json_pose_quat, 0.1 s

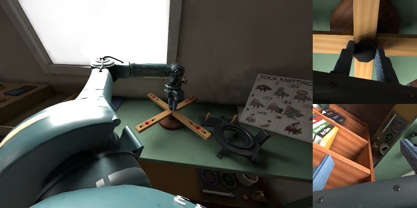R 399 -257 405, 0 0 -100, 0 100 0, 110. L 448 389 113, 0 0 -100, -18 -98 0, 33. Base. Head 52 36. Camera 83 69 479, 49 64 -59, 79 -61 0
{"right": {"position": [0.399, -0.257, 0.405], "rotation": [0.000, 0.000, -1.000, 0.000], "gripper": 0.110}, "left": {"position": [0.448, 0.389, 0.113], "rotation": [0.002, 0.996, -0.090, 0.002], "gripper": 0.033}, "base": [0.000, 0.000, 0.000], "head": [0.912, 0.630]}

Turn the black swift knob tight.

{"right": {"position": [0.398, -0.257, 0.405]}, "left": {"position": [0.446, 0.390, 0.113], "rotation": [0.004, 0.941, -0.338, 0.000], "gripper": 0.000}}
